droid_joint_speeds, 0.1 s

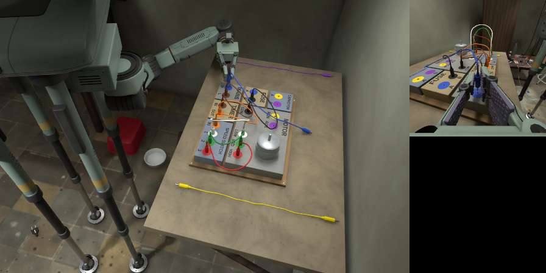R joints -90 62 69 87 34 109 75, 572 193 97, -7 -98 -17, -100 7 0, 11. Torso joints 603. Base. Camera 405 -749 845, 5 65 -76, 100 -8 0

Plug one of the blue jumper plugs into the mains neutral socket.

[-0.01, -0.04, 0.02, -0.01, 0.05, 0.01, 0.03, 1.00, 0.000, 0.000, 0.000, 0.00]
